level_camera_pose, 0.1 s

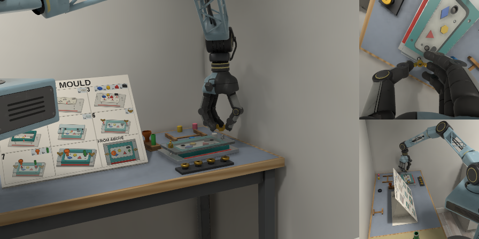R 127 312 1362, 0 100 0, -84 0 54, 30, tips 0 -25 175, 30 19 176, 0 28 178, -30 19 176. Camera 1198, -1 21 98, 100 5 0
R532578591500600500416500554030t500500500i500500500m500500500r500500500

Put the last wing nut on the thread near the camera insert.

R532578591500600500416500554015t500509497m500487496
